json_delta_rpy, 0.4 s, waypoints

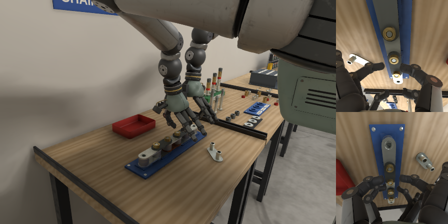R 445 -92 95, -9 17 -98, -99 -7 8, 31, tips 0 -26 129, 23 103 129, 0 23 130, -23 103 129. L 443 -27 71, -12 -17 -98, 97 -22 -8, 31, tips 0 25 129, 23 -103 129, 0 -23 131, -23 -103 129. Base. Camera 54 580 415, 55 -75 -36, -79 -61 6

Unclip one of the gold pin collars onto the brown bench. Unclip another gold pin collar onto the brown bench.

{"right": {"position": {"x": -0.4, "y": 7.8, "z": -24.2}, "rotation": {"roll": 1.2, "pitch": -0.6, "yaw": 8.5}, "thumb": {"thumb_x": 0.0, "thumb_y": 0.6, "thumb_z": -0.2}, "index": {"index_x": 0.0, "index_y": -0.3, "index_z": 0.5}, "middle": {"middle_x": 0.0, "middle_y": 0.5, "middle_z": 0.2}, "ring": {"ring_x": 0.0, "ring_y": -1.2, "ring_z": 0.3}}, "left": {"position": {"x": -0.1, "y": 0.3, "z": 0.0}, "thumb": {"thumb_x": 0.0, "thumb_y": -0.6, "thumb_z": 0.3}, "index": {"index_x": 0.0, "index_y": 1.2, "index_z": 0.4}, "ring": {"ring_x": 0.0, "ring_y": 1.2, "ring_z": 0.4}}}
